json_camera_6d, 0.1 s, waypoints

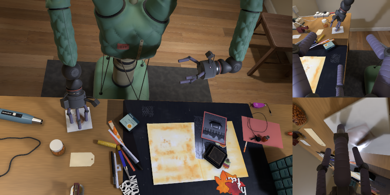R -298 110 1029, 0 89 45, -30 -43 85, 61. L 152 -103 1010, -98 18 -12, -20 -98 10, 102. Camera 1018, 17 -48 -86
{"right": {"position": [-0.298, 0.110, 1.029], "rotation": [-0.955, 0.131, -0.267, -0.297, -0.433, 0.851], "gripper": 0.061}, "left": {"position": [0.152, -0.103, 1.010], "rotation": [0.100, -0.119, -0.988, -0.195, -0.976, 0.097], "gripper": 0.102}}

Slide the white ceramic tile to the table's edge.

{"right": {"position": [-0.299, 0.092, 1.047], "rotation": [-0.963, 0.098, -0.249, -0.266, -0.446, 0.854], "gripper": 0.061}, "left": {"position": [0.152, -0.103, 1.010], "rotation": [0.100, -0.119, -0.988, -0.197, -0.975, 0.098], "gripper": 0.102}}
